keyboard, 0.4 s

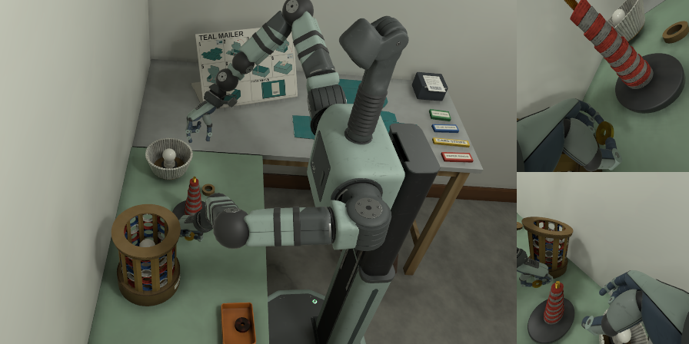R -64 1111 1241, 10 89 -44, -97 -1 -25, 27, tips 13 12 105, 13 66 106, 5 37 62, -8 33 55. L -69 1312 1010, 1 100 -2, 90 -1 -43, 17, tips 14 -19 91, 14 -58 92, 5 -38 53, -8 -36 47. Base. Camera 1368, 8 70 71, 99 -11 0

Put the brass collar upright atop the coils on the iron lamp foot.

L> d1 r2 x15
